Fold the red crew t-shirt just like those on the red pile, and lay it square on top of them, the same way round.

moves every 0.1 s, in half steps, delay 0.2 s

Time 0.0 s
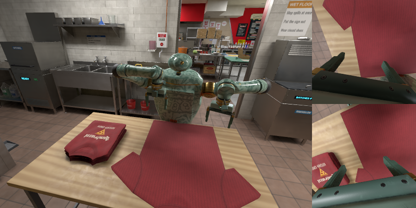C526 R502606449500600500595500469110e439556484 L590615420499600500415499552110e657567448

hold
B495500500
B482498500
R501498506 B467497500
B460496500
R502496508 L502494508 B463497500
L500500500 B477498500
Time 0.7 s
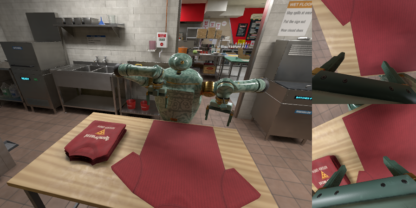C526 R504606458500600500595500469110e441556491 L592615428499600501415499552110e658567454

B492500502
B500500507
B501500516
B500500525
B500500534
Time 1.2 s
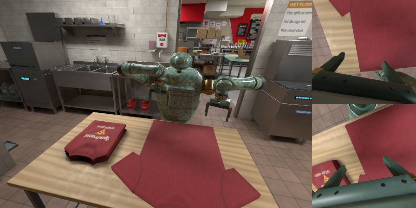C526 R507607465500600500595500470110e443556500 L595616436499600500414499551110e661567465

B500500542
B500500549
B500500556
B500500562
B500500569
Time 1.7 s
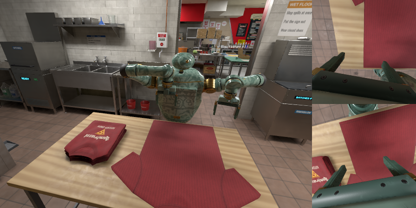C526 R520606459500600500599500484110e452556486 L612615443499600500407499538110e672567480

B500500574
B500500577
B500500580
B500500584
B500500586
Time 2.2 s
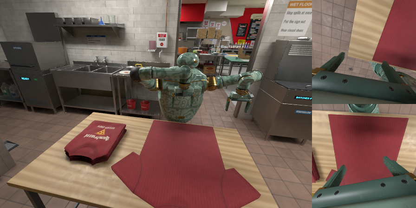C526 R547606453500600500600500510110e473556462 L639615462499600500401499513110e688567511

B500500587
B500500586
B500500586
B500500584
B500500580
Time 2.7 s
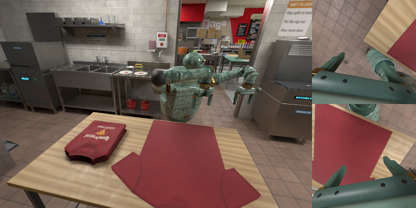C526 R579606456500600500592500540110e505556441 L664615492499600500402499481110e695567553

B500500576
B500500571
B500500567
B500500561
B500500555
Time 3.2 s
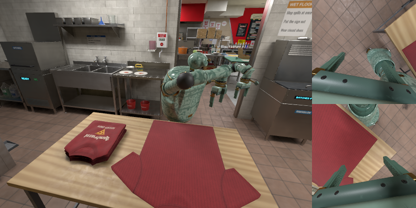C526 R606606466500600500577500564110e540556432 L678615525499600499411499455110e690567593

B500500547
B500500539
B500500531
B500500522
B500500513
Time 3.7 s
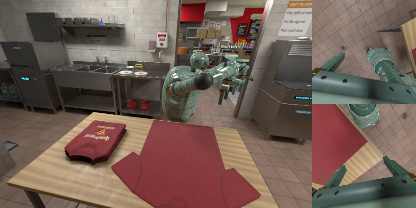C526 R621606476500600500564500576110e564556431 L682615547499600499420499440110e681567618

B500500506
hold
hold
R499500497 L497500498
R500504476498504499500 L485504487500504500500
R499510451498508499495 L470508472500506500495
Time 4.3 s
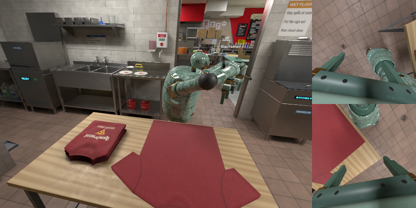C526 R624606478500600500562500579110e570556431 L682615551499600499422499437110e678567624

R497516433496512499500 L461510461500508500500
R497518426496512499491 L457512456500510500495
R500518422494514498500 L454514454500510500500
R500520415494516498496 L448516452498512499496
R500522408494516498500 L444518447497512501500
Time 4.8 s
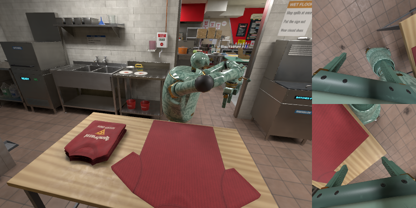C526 R624609466500600498567502574101e564559428 L675618544499600500419499442101e680564616

R499524405494518498495 L443518444499512502496
R500526401492518497500 L440520442500514500500
R499526398492520497495 L439522441500516500494
R499528395492520497500 L437524440497516501500
R500530393492522497495 L438524438497516501495
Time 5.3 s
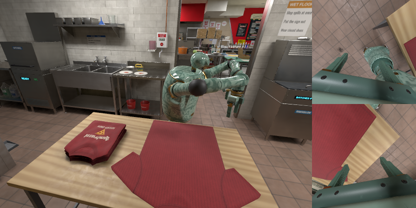C526 R624616442501600493578504563092e555563423 L661623530500600500413500451093e683560599

R500532393491522496500 L439526441499516502500
R500532393491524496494 L439526441499518502494
R499532398489524498500 L440526442500518500500
R498534400489526498494 L442528443498518499494
R499534402491526496500 L445528446497518501500
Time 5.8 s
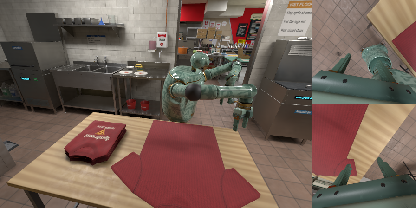C526 R623624414501599486589505546076e551568420 L645629515500600500407500464076e682559575

R498534407491526496494 L446528448499518502494
R499534412491524496500 L451530452500518500500
R499536420489524498494 L453530456498520499495
R500536425489526498500 L457530461497520501500
R499536431491526496495 L462530464499518502494
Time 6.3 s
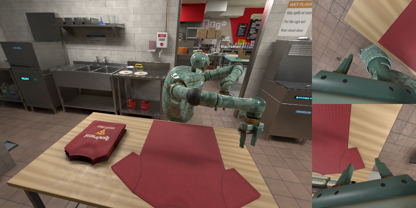C526 R622633389499598479597506524064e553575419 L631637501500600501402500480064e676563554

R498534438491526496500 L465530469500518500500
R497534444491524496496 L468530473498518499496
R497534452491520496500 L471528478498516499500
R497532459492516497500 L476528481500514500500
R498530464495512497500 L480528484500512500500
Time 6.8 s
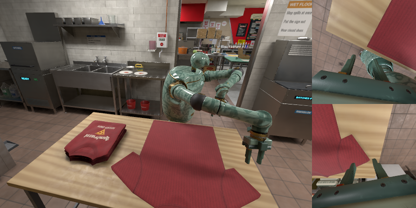C526 R621643371495596472600506501049e560581419 L621645492500600500400500497049e670570541

R498530464495510497496 L481528485499510502496
R497530469497508498500 L481526485497510501500
R495528472497506498500 L483524489498510499500
R497526476498506496500 L485522490500508500500
R496526478498506496497 L487522491500508500497
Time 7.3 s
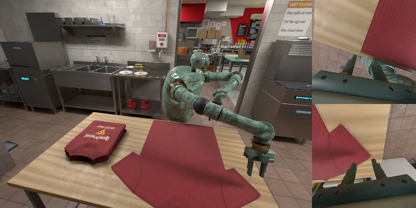C526 R620651361493595469599503489045e565588420 L615653488500600500400500508045e666577535

R498524482498506499500 L490522493500508500500
R497522486498504499500 L491520496500506500500
R497518491498504499500 L494518498500506500500
R497516491497504498500 L494516498498506499500
R497516493498504499500 L496514499
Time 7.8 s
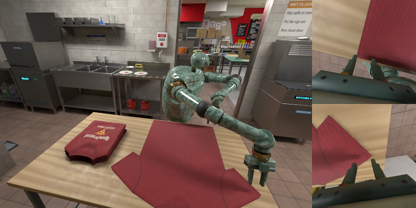C526 R619658356494594468599501484042e570594422 L612659485500600500401500515042e664582531

R499514494498504499497 L497512501500504500500
hold
hold
hold
hold
